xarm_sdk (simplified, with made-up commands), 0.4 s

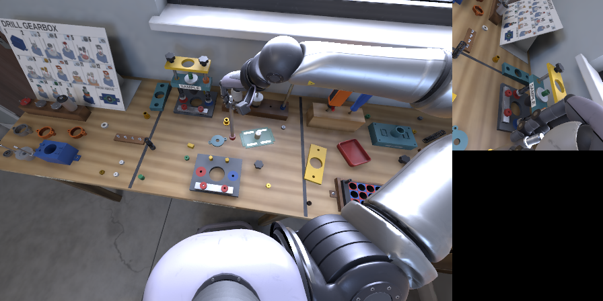R 440 -54 246, 1 -1 -100, 78 63 0, 3, tips 13 31 104, 20 45 106, 5 48 105, -8 36 47. Base. Head -6 63. Camera 114 -8 617, 45 -4 -89, -10 -99 0
arm.set_servo_cartesian([440.1, -54.3, 246.1, 179.8, 0.6, 129.2])
arm.set_gripper_position(30)
arm.move_thumb(12.6, 31.1, 103.9)
arm.move_index(19.7, 45.2, 105.6)
arm.move_middle(4.9, 47.8, 105.2)
arm.move_ring(-8.3, 35.7, 47.0)
base.move(0.0, 0.0, 0.0)
head.move(-5.8, 62.9)

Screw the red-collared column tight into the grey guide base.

arm.set_servo_cartesian([368.0, 30.8, 239.8, 179.7, 0.4, 152.2])
arm.set_gripper_position(0)
arm.move_thumb(14.7, 45.6, 97.9)
arm.move_index(17.6, 36.4, 102.4)
arm.move_middle(4.6, 39.2, 101.1)
arm.move_ring(-8.3, 35.8, 47.0)
base.move(0.1, 0.1, 0.0)
head.move(-5.7, 62.8)
